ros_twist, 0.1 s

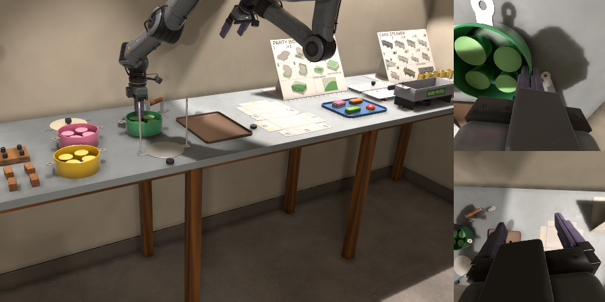R 490 -246 1138, 56 0 -83, 0 -100 0, 94. L 551 191 850, 1 0 -100, 94 -33 1, 7. Base. Camera -898 1161 1469, 64 -65 -41, -70 -71 4

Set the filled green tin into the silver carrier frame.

right_twist: {linear: {x: 0.000, y: 0.000, z: 0.000}, angular: {x: 0.00, y: 0.00, z: 0.00}}
right_gripper: {position: 0.094}
left_twist: {linear: {x: 0.021, y: 0.061, z: 0.068}, angular: {x: 0.00, y: 0.01, z: -0.28}}
left_gripper: {position: 0.000}
cmd_vel: {linear: {x: 0.000, y: 0.000}, angular: {z: 0.00}}
